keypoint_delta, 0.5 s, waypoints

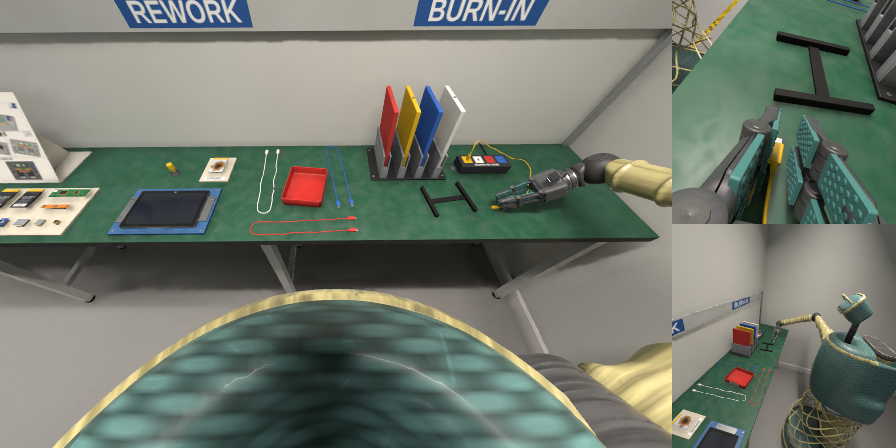R 563 566 503, -81 58 1, 1 0 100, 18. Base. Camera 608, 0 81 58, 100 0 0

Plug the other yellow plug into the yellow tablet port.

R498510501501502498500502498 B500500500
